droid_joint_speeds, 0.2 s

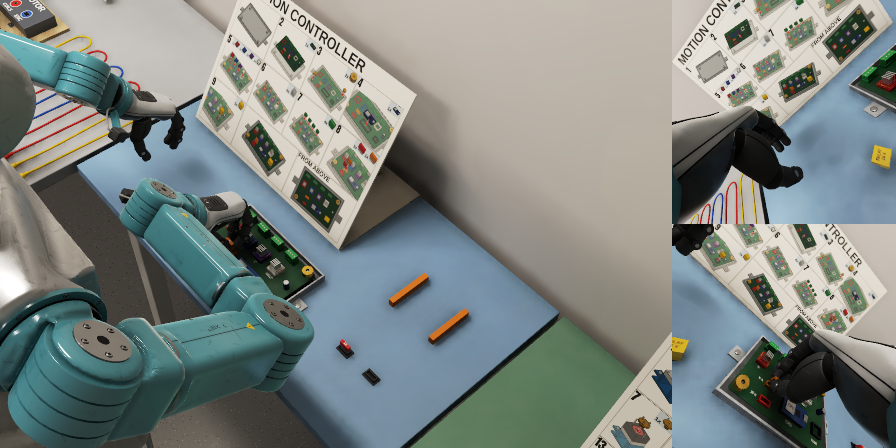R joints 52 0 -90 92 4 -93 91, 411 79 845, 10 -1 -99, 99 -1 10, 1, tips 16 38 124, 22 53 125, 4 53 125. L joints 47 68 -70 122 30 -63 66, 423 298 880, -6 2 -100, -100 -3 6, 36, tips 15 -21 124, 21 -72 125, 5 -72 125. Torso joints 351. Base. Camera -8 -651 1917, 42 47 -78, 76 -65 1

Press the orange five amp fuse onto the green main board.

[-0.02, -0.01, -0.01, -0.04, -0.02, 0.04, 0.01, 1.00, 0.000, 0.000, 0.000, 0.000, 0.000, 0.000, 0.000, 0.000, 0.000, 0.00, 0.00, 0.00, 0.00, 0.00, 0.00, 0.00, 0.62, 0.000, 0.000, 0.000, 0.000, 0.000, 0.000, 0.000, 0.000, 0.000, 0.000, 0.000, 0.000, 0.00]
